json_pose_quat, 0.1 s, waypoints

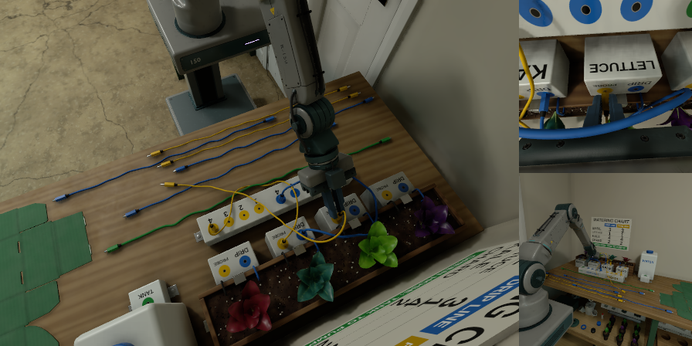R 797 53 100, 72 1 -69, -2 100 0, 10. Camera 891 -186 714, -37 18 -91, 43 90 0
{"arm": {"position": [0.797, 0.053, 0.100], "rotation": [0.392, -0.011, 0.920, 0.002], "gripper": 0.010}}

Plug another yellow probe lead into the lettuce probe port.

{"arm": {"position": [0.797, 0.054, 0.089], "rotation": [0.385, -0.007, 0.923, 0.003], "gripper": 0.000}}
